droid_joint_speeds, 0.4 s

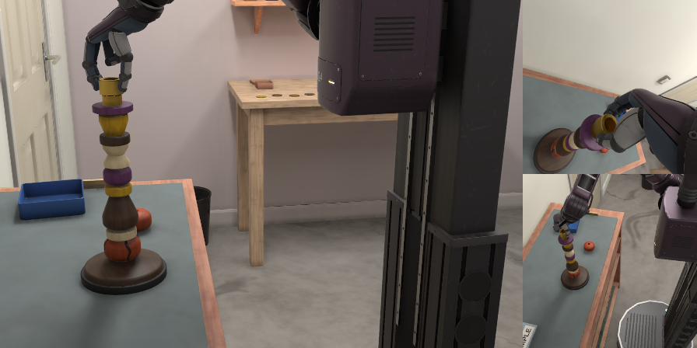R joints 135 -1 -124 100 -78 77 -54, 472 31 1191, 0 -1 -100, 77 -63 0, 28, tips 13 19 104, 20 59 105, 4 60 105, -8 33 51, -18 33 46. Torso joints 770. Base. Camera 477 1033 1359, -22 -93 -30, -97 23 0

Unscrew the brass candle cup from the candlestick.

[0.04, 0.24, 0.00, 0.31, -0.38, -0.40, -0.46, 0.83, 0.000, 0.000, 0.000, 0.000, 0.000, 0.000, 0.000, 0.000, 0.000, 0.000, 0.001, -0.007, 0.000, 0.001, -0.003, 0.000, 0.000, 0.000, 0.000]
